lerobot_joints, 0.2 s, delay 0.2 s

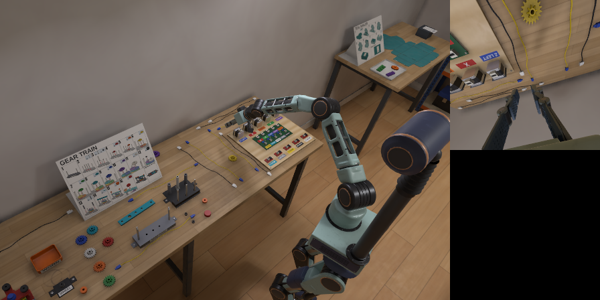R joints 37 56 29 76 -52 19 -148, 762 -248 145, 60 -15 -79, 26 97 1, 32. Torso joints 393. Base. Camera 48 1015 1384, 35 -61 -71, -81 -58 9
{"j1.pos": 36.9, "j2.pos": 56.2, "j3.pos": 28.5, "j4.pos": 76.1, "j5.pos": -52.0, "j6.pos": 19.0, "j7.pos": -147.9, "grip.pos": 23, "t1.pos": 393.3, "forward.pos": 0.0, "left.pos": 0.0, "turn_left.pos": 0.0}

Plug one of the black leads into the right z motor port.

{"j1.pos": 38.2, "j2.pos": 61.9, "j3.pos": 30.5, "j4.pos": 71.9, "j5.pos": -52.9, "j6.pos": 17.7, "j7.pos": -152.8, "grip.pos": 24, "t1.pos": 393.4, "forward.pos": 0.0, "left.pos": 0.0, "turn_left.pos": 0.0}
